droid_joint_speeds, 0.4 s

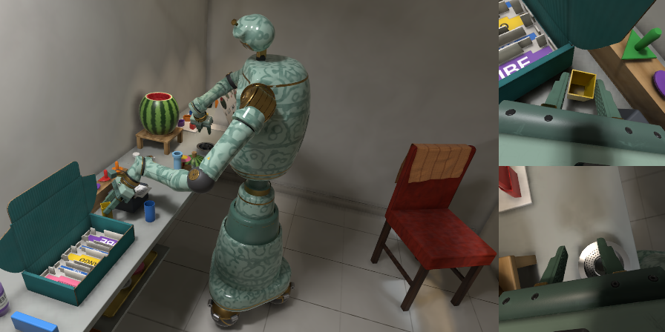R joints 45 60 -75 119 96 -135 35, 305 -375 104, -12 -50 -86, -97 25 -1, 48. L joints 38 33 -53 82 25 -80 -79, 581 318 70, 60 35 -72, 50 -87 -1, 40. Torso joints 381. Base. Camera 97 1326 888, -3 -87 -50, -100 -2 10

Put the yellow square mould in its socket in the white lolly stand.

[0.00, 0.00, 0.00, 0.00, 0.00, 0.00, 0.00, 0.56, 0.00, 0.02, 0.02, 0.06, 0.04, -0.06, 0.00, 1.00, 0.000, 0.000, 0.000, 0.000]
